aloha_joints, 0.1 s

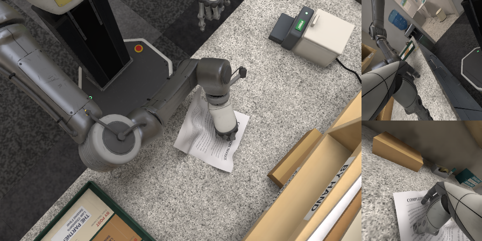R joints 70 20 -103 96 38 -89 137, 594 4 17, 1 -1 -100, 85 -52 2, 35, tips 13 16 134, 16 87 135, 7 47 81, -10 44 71. L joints 61 90 -119 144 -5 -15 30, 348 233 126, 26 -1 -96, -6 100 -2, 73, tips 9 10 133, 17 -112 134, 6 -47 80, -11 -43 72. Torso joints 852. Camera 623 -233 953, -15 17 -97, 75 66 -1
[1.062, 1.574, -2.072, 2.511, -0.091, -0.264, 0.525, 0.71, 0.009, 0.010, 0.133, 0.017, -0.112, 0.134, 0.006, -0.047, 0.080, -0.011, -0.043, 0.072, 1.220, 0.347, -1.791, 1.682, 0.655, -1.561, 2.397, 0.33, 0.013, 0.016, 0.134, 0.016, 0.087, 0.135, 0.007, 0.047, 0.081, -0.010, 0.044, 0.071, 0.852]

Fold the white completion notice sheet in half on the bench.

[1.067, 1.575, -2.075, 2.513, -0.088, -0.264, 0.523, 0.71, 0.009, 0.011, 0.133, 0.017, -0.112, 0.134, 0.006, -0.047, 0.080, -0.011, -0.043, 0.072, 1.237, 0.361, -1.843, 1.737, 0.582, -1.493, 2.346, 0.35, 0.013, 0.014, 0.134, 0.016, 0.087, 0.135, 0.007, 0.048, 0.080, -0.011, 0.043, 0.071, 0.851]
